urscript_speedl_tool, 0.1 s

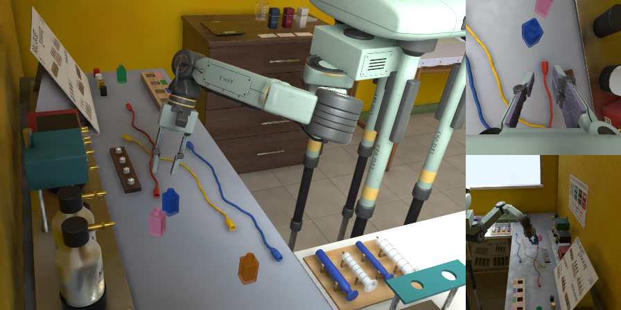R -112 604 902, -19 91 -36, -96 -25 -11, 34. Base. Camera 674, 5 53 85, 100 -9 0

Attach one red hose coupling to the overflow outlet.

speedl(in_tool([0.003, 0.011, 0.044, 0.25, -0.21, 0.03]), a=5)
rq_move(183)
set_base([0.000, 0.000, 0.00])
